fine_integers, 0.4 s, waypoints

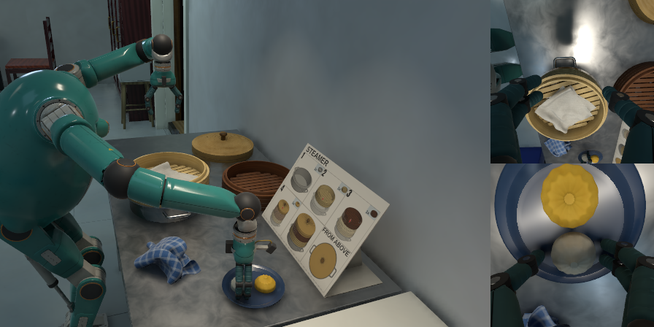R 463 -647 22, 0 0 -100, -28 -96 0, 72, tips 0 -45 145, 12 44 146, -12 44 147. L 390 22 299, 0 0 -100, 100 -8 0, 79, tips 0 49 145, 12 -47 147, -12 -47 147. Base. Camera 132 -1428 764, 35 84 -42, 93 -36 6
46340,-64686,2156,31045,-4491,-22,7188,0,-4508,14526,1152,4407,14644,-1151,4373,14678,39041,2237,29892,-23073,-21305,-15,7877,0,4869,14549,1151,-4729,14690,-1152,-4707,14668,0,0,0

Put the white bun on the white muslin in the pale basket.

46307,-64705,2178,31033,-4487,-9,6177,0,-4008,14526,1151,3956,14644,-1151,3920,14679,39038,2241,29890,-23071,-21306,-13,7907,0,4893,14547,1151,-4715,14687,-1152,-4809,14653,-7,14,-1
